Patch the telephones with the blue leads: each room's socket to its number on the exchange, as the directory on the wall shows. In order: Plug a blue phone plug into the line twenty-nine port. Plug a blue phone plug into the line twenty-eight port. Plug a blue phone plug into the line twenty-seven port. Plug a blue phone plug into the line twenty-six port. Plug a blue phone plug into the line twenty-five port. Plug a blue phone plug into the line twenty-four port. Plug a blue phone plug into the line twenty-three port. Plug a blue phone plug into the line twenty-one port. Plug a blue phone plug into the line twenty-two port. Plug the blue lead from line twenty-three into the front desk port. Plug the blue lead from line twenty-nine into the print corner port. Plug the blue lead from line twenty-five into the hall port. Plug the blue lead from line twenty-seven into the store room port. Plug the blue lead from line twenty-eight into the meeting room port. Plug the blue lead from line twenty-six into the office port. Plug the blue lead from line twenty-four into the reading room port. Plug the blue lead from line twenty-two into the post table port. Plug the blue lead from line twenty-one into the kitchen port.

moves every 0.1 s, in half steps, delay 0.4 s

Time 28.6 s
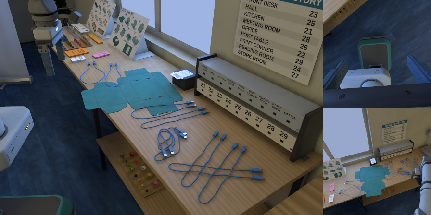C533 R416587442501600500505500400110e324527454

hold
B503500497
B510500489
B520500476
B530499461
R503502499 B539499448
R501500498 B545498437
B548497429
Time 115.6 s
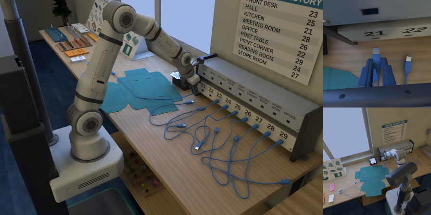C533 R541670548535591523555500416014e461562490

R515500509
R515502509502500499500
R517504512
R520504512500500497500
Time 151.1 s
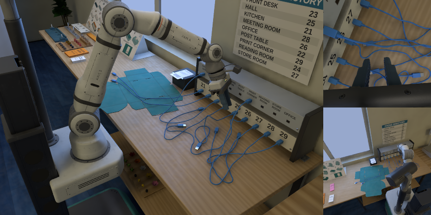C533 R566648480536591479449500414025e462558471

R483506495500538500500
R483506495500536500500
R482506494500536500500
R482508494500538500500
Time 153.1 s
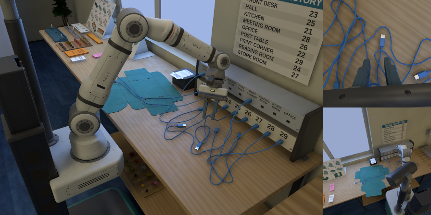C533 R545658472485591461407500536025e473564475

R489538483
R497516492
hold
hold
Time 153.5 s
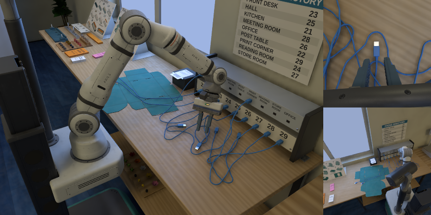C533 R539672466481590462410500544025e475565473

hold
R499510496500504500500
R499522493500510500500
R497532490500510500500
R496534488500508500500
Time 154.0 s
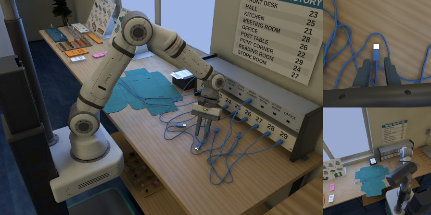C533 R539675465481591462410500543025e477566472

R496528488
R495520491
R496510495
hold
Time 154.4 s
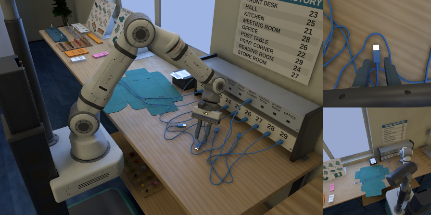C533 R538679463479591463412500548025e480568472

hold
hold
R500500500500500500475
hold
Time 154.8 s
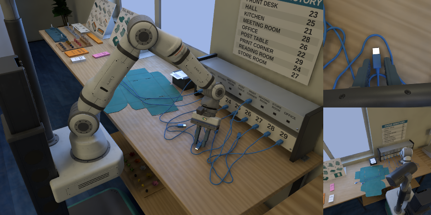C533 R538684462479591463413500549025e482569471

hold
hold
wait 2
R501488504
R506472511500496500500
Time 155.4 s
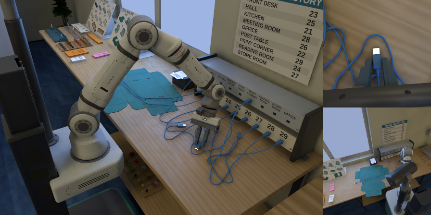C533 R538684462479591463413500549015e482569471

R510452515500486500500
R510440515500474500500
R508436514500466500500
R507440512500464500500
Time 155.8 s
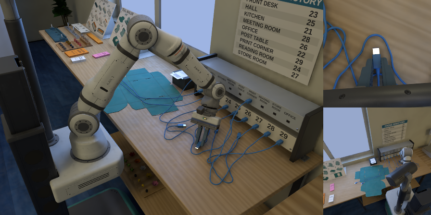C533 R538682462479591463413500549014e481569472

R507444512500464500500
R507448512500464500500
R507452512500462500500
R507456509500462500500
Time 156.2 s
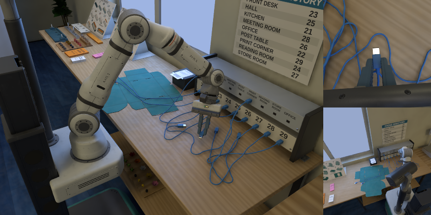C533 R540672465485591460406500534014e474565472

R505456509500464500500
R505458509500464500500
R506460511500462500500
R506460511501462502500
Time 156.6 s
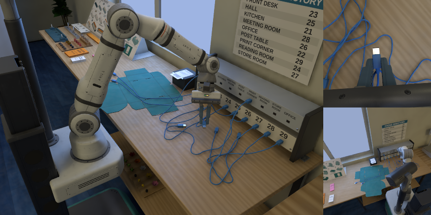C533 R541659468498591458400500504014e466560473

R506460513501464502500
R505464516502464499500
R504468522502462499500
R503472526500462500500
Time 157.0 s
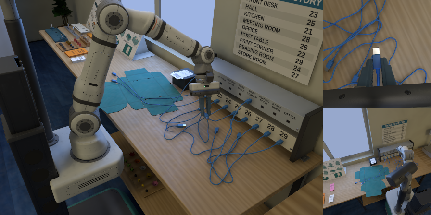C533 R542651470508590458402500480014e458557471

R502478529500464500500
R500484533500464500500
R500488536500464500500
R501492537500462500500
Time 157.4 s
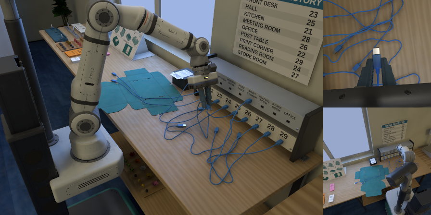C533 R543643474521591463413500451014e451554470

R501498537502462499500
R500500538503464500500
R497498538501464502500
R498498537500462500500
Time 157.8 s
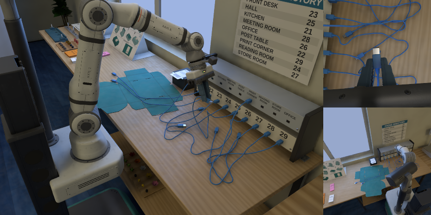C533 R543640481530590470429500430014e446553469

R500500538500462500500
R498502540500464500500
R498500540500464500500
R498498540502462499500
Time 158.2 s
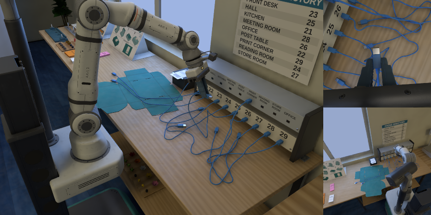C533 R543639489537591479451500413014e442552469

R499498541503462500500
R499500541501464502500
R499500544500464500500
R499500544500462500500
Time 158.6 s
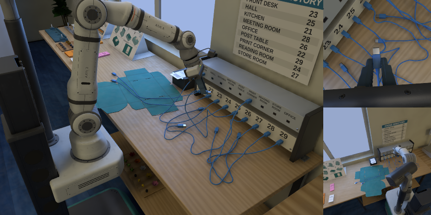C533 R543640496541591488473499404014e441552469

R497500545502462499500
R499500547502464499500
R500500551500464500500
R499500554501462502500
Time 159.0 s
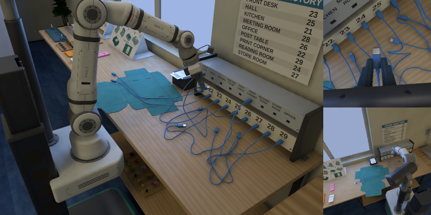C533 R543640507542591501504500400014e440552469

R499502560501462502500
R498500565500462500500
R504516563500470500500
R514538550500482500500
